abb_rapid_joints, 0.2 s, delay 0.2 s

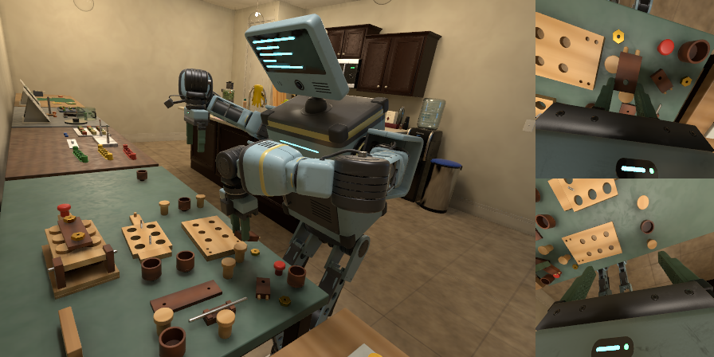R joints 141 61 -91 122 -65 102 -107, 376 -274 288, 0 0 -100, -15 -99 0, 110. L joints 119 24 -98 107 -77 84 -99, 404 59 117, -17 0 -99, 2 100 -1, 35. Torso joints 435. Base. Camera 831 620 512, -64 -71 -31, -76 64 10
T_ROB_R: MoveAbsJ [141.5,61.2,-90.9,122.3,-65.5,102.2,-107.5], vmax, fine, tool0;
T_ROB_R: g_MoveTo 110.0;
T_ROB_L: MoveAbsJ [119.1,23.7,-97.9,107.0,-76.9,84.3,-99.2], vmax, fine, tool0;
T_ROB_L: g_MoveTo 34.6;
Set_torso [435.3];
Set_base [0.0,0.0,0.0];

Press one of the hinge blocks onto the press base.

T_ROB_R: MoveAbsJ [135.5,75.3,-95.6,128.9,-75.5,98.7,-112.0], vmax, fine, tool0;
T_ROB_L: MoveAbsJ [123.5,20.1,-100.6,117.4,-96.3,79.6,-84.3], vmax, fine, tool0;
T_ROB_L: g_MoveTo 0.5;
Set_base [-0.1,0.0,0.0];
